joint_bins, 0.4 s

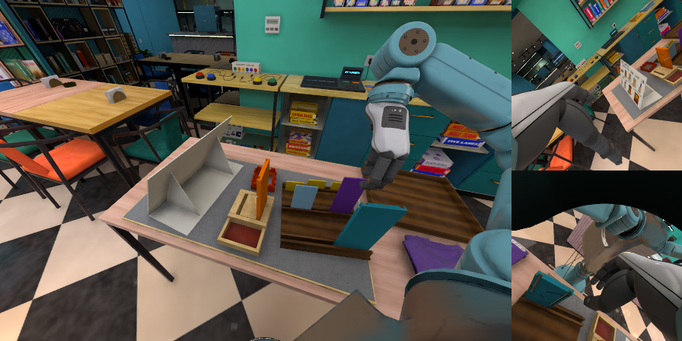R joints 82 86 -48 116 141 -114 -86, 277 -363 1070, 0 0 -100, -70 72 1, 25, tips 15 27 125, 21 66 125, 4 67 125. L joints 136 36 -58 18 89 -112 -47, 540 412 1304, 4 -10 -99, -70 71 -10, 96, tips 15 12 123, 21 -106 124, 4 -106 125. Torso joints 253. Base. Head -28 42. Camera 164 -39 1314, 66 -35 -67, -47 -88 0

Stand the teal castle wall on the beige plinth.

110 168 109 145 109 131 56 64 128 128 128 128 128 128 128 128 128 128 128 128 127 128 128 128 255 128 128 128 128 128 128 128 128 128 128 128 128 128 128 128
